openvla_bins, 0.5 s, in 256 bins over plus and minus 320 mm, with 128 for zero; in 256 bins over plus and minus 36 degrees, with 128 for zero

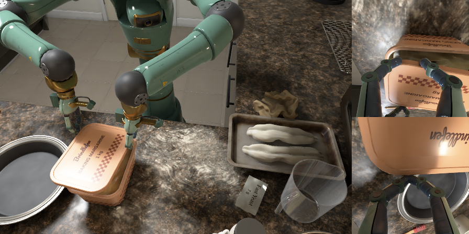R -248 34 641, 2 84 54, -17 54 -83, 0, tips 0 -5 96, 0 1 96. L -105 57 619, -13 64 76, -16 74 -66, 21, tips 0 17 96, 0 -15 97. Camera 612, -2 -67 -74

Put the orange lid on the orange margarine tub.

128 131 128 129 127 127 1 128 128 128 128 128 128 129 131 129 129 127 127 59 128 128 128 128 128 128
